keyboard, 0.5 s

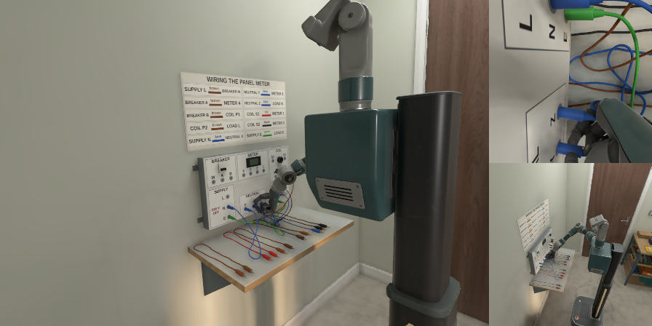R 22 383 1117, -94 33 2, 33 92 22, 0, tips 15 36 106, 18 57 109, 6 44 64, -10 42 57, -22 42 51. Base. Camera 474, -1 15 99, 100 6 0

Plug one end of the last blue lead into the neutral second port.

> d13 r6 s2 e1 l1 z22 thumb -3 -27 7 index -5 30 7 middle 0 -1 5 ring 0 -1 8 little 1 -1 7
